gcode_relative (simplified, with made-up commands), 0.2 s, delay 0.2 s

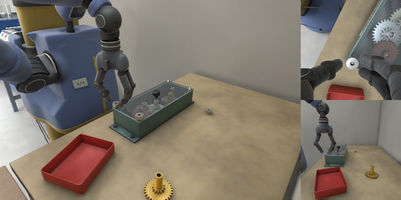R 475 -102 933, 0 0 -100, 90 44 0, 32, tips 0 -28 177, 15 26 178, -15 27 178. Base. Camera 1000 -501 1283, -58 65 -48, 74 67 0

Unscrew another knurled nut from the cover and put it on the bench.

G91 G1 X-0.3 Y-0.4 Z-5.4 A0.0 B0.0 C0.0 S31.6
